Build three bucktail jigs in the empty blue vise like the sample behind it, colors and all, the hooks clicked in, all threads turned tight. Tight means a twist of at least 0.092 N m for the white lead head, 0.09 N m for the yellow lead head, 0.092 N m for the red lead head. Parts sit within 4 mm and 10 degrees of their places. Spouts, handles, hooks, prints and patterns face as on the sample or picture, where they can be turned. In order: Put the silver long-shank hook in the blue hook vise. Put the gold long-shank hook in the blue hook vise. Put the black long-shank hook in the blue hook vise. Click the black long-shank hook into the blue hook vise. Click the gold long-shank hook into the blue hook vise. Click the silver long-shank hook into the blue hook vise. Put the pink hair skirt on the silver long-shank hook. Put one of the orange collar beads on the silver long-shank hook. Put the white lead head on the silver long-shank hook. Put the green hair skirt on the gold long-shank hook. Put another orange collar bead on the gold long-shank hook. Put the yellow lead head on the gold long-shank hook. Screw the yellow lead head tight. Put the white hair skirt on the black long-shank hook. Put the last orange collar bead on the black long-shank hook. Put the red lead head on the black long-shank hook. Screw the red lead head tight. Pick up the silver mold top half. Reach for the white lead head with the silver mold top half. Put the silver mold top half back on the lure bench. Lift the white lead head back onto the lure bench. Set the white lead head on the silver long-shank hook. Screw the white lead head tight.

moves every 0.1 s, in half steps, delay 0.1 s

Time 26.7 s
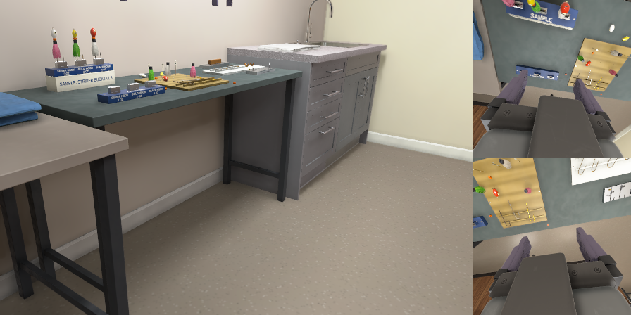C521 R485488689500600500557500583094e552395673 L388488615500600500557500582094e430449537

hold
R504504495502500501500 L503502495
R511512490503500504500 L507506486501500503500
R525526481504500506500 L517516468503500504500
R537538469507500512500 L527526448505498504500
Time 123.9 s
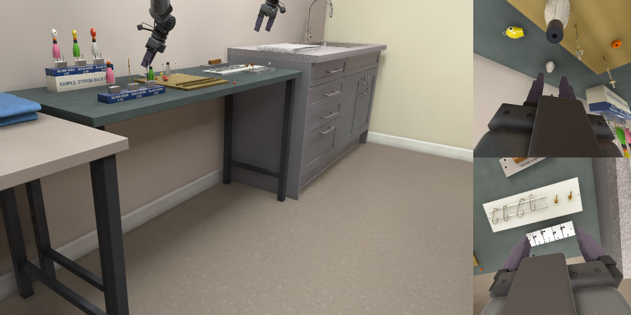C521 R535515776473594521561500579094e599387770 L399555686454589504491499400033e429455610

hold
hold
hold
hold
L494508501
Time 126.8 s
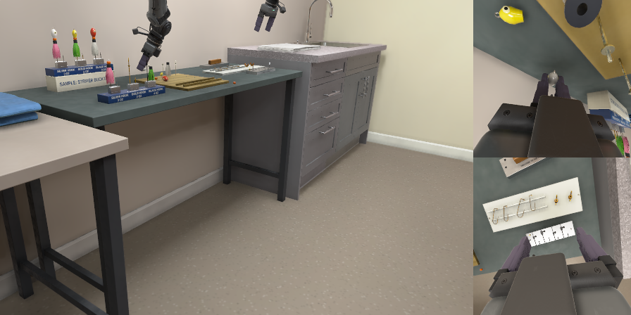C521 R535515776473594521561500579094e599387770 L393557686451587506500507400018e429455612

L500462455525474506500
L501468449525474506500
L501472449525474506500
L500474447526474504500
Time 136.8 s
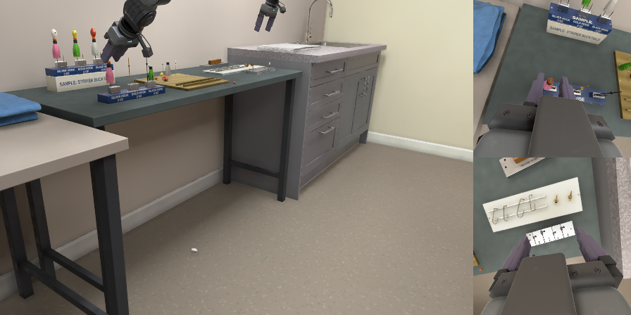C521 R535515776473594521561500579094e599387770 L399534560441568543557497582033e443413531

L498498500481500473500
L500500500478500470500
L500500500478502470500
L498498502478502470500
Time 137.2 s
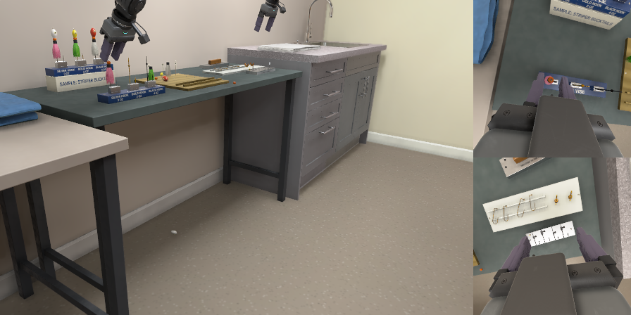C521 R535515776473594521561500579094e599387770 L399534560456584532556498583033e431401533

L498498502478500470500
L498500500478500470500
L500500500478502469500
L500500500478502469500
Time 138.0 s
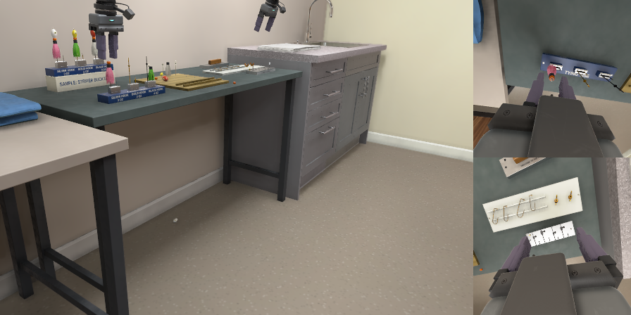C521 R535515776473594521561500579094e599387770 L398534560496600503557500582033e421394538

hold
hold
hold
hold
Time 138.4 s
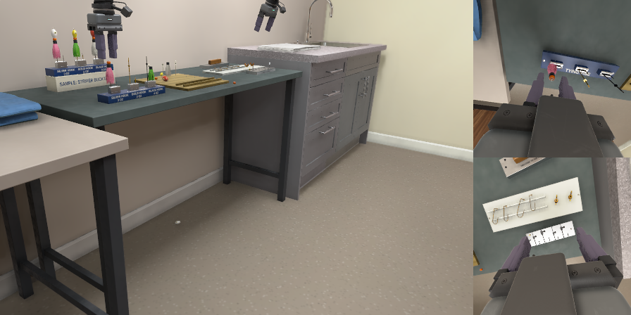C521 R535515776473594521561500579094e599387770 L398533560499600500557500582033e422396538

hold
hold
hold
hold
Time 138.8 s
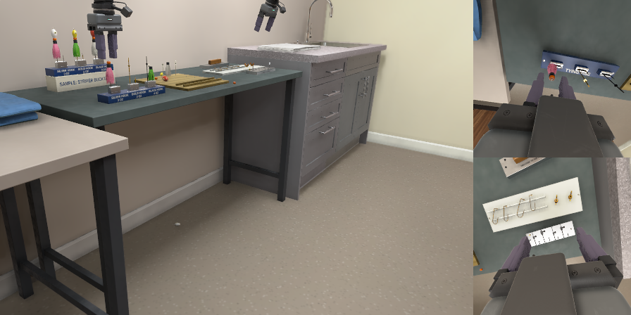C521 R535515776473594521561500579094e599387770 L398534560499600500557500582033e422396538

hold
hold
hold
hold
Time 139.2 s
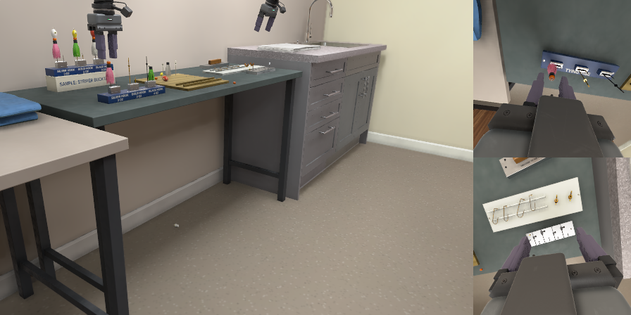C521 R535515776473594521561500579094e599387770 L398534560499600500557500582033e422396538

hold
hold
hold
hold
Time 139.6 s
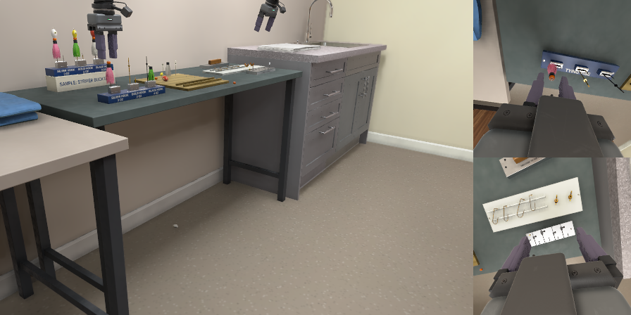C521 R535515776473594521561500579094e599387770 L398534560499600500557500582033e422396538

L500488500
L502474500
L501452506500504500500
L503440521502510498500
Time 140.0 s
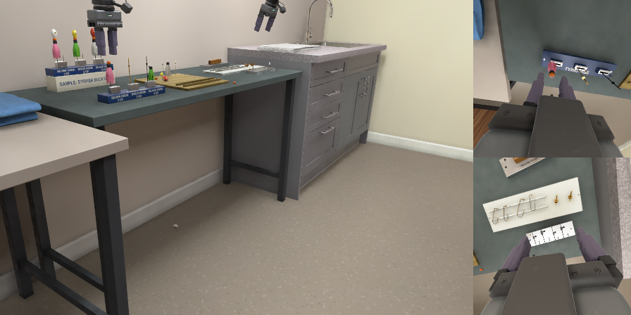C521 R535515776473594521561500579094e599387770 L398530560499600500557500582033e421392538

L508456555504520499500
L520482586506530499500
L524498602508534500500
L519504600506536499500
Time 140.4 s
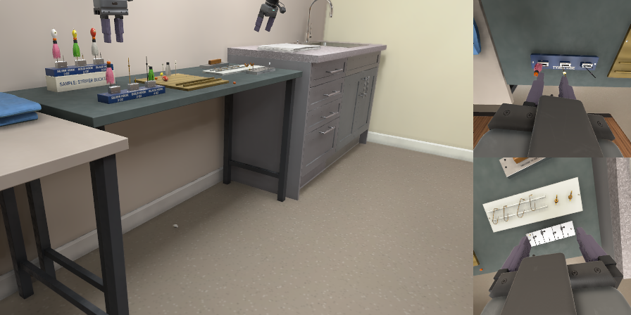C521 R535515776473594521561500579094e599387770 L401522574500600504570497571033e417384540

L519510600506536501500
L520514603508534502500
L520518601508534502500
L519518600507534504500
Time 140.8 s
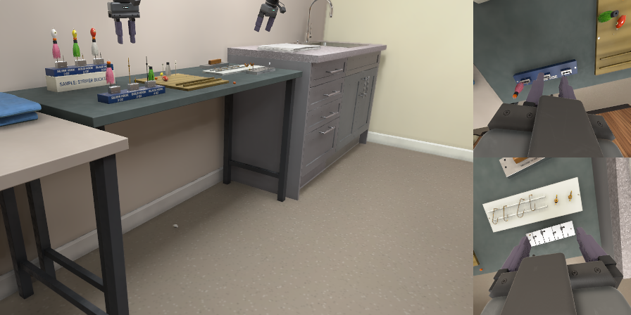C521 R535515776473594521561500579094e599387770 L405524597501600509587495549033e422401538

L519520599507534504500
L519522599505534503500
L519526599505534503500
L519528599507534504500
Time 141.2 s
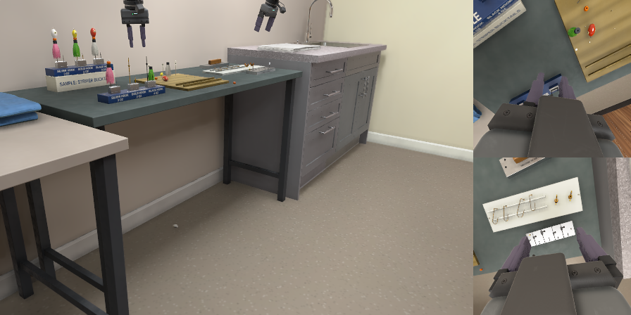C521 R535515776473594521561500579094e599387770 L409529619501599514597496525033e427421544

L518530592507532504500
L516532584507530506500
L512530566507524506500
L508526545505518503500
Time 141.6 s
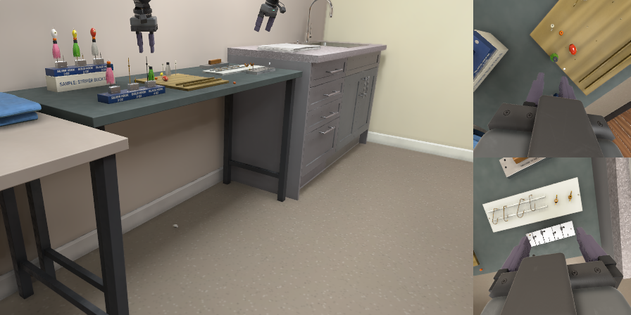C521 R535515776473594521561500579094e599387770 L413536638502598518600498500033e428436556

L505522526502512502500
L503518515502508502500
L503510507
hold
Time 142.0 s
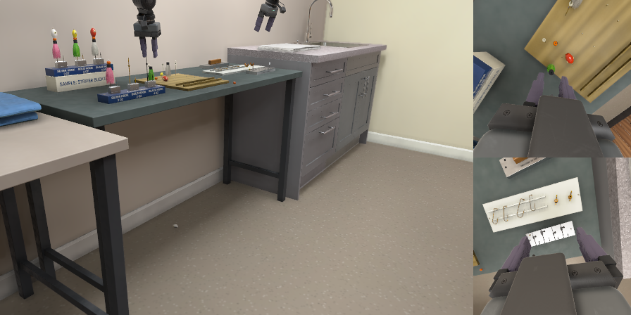C521 R535515776473594521561500579094e599387770 L414540644502598520600500492033e429441562

hold
hold
hold
L500510502
L500520502
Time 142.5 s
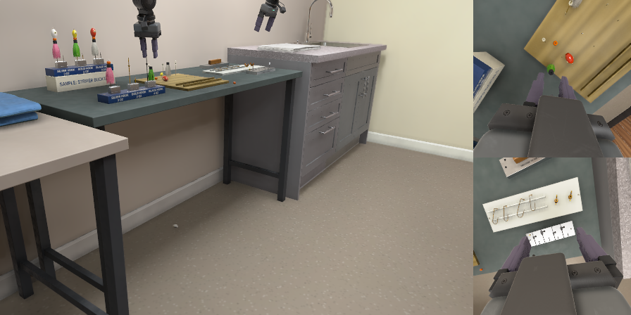C521 R535515776473594521561500579094e599387770 L414540644501598520600500492033e429441561

L499532504500500498500
L499540506
L499536506
L502530502
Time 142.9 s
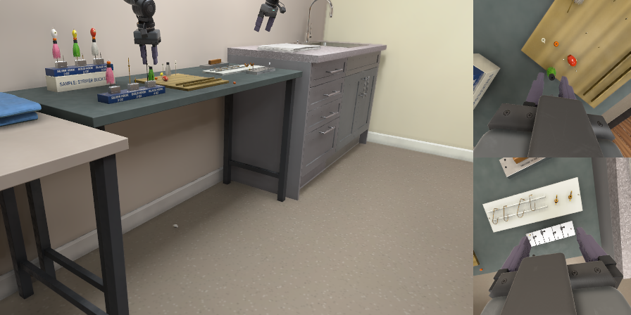C521 R535515776473594521561500579094e599387770 L414548645502598520600499492033e430444564

L498522502
L500516502502498500500
L500510502
hold
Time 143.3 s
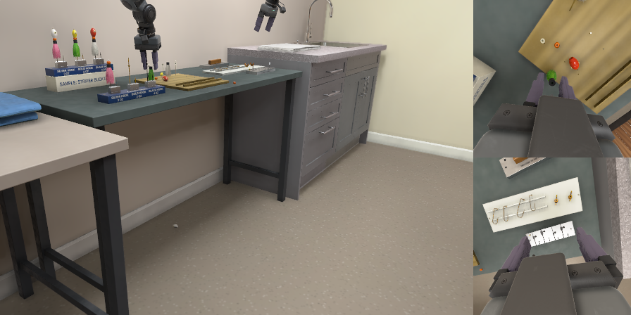C521 R535515776473594521561500579094e599387770 L414552645502598521600499493033e431447567

hold
L500498500500500500477
hold
hold
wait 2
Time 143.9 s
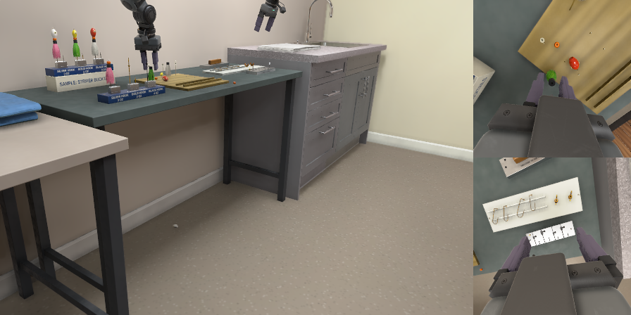C521 R535515776473594521561500579094e599387770 L414552645502598521600499493033e431447567

hold
hold
hold
L500488500
L498472498498502500500
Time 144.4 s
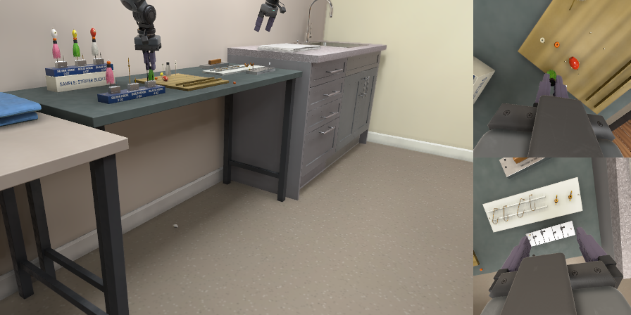C521 R535515776473594521561500579094e599387770 L414552645502598521600499493012e431447567

L498452483498508500500
L498436465500514500500
L497434440500522502500
L497438423498526500500
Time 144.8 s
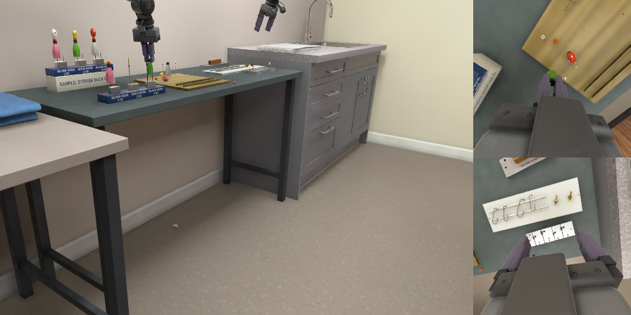C521 R535515776473594521561500579094e599387770 L414542641503598520599500487012e429441561

L496440415498526500500
L495444411500526500500
L496448409500526500500
L496450409500526500500
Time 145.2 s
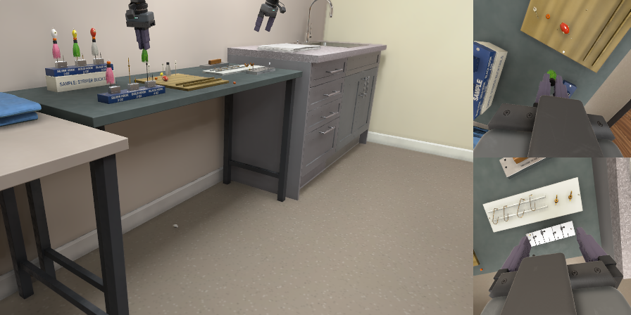C521 R535515776473594521561500579094e599387770 L413529623506598519595500468012e424423547

L496454409500526498500
L494456406500526498500
L492458406500526500500
L495460405500526500500
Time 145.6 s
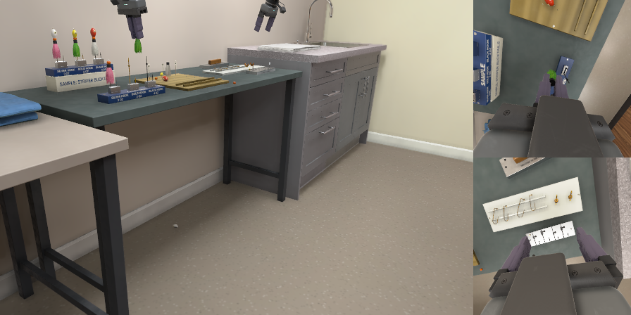C521 R535515776473594521561500579094e599387770 L412519602510598517586500449012e420398539

L494468406502526498500
L495478413502524498500
L498498436500518500500
L499516461500510500500
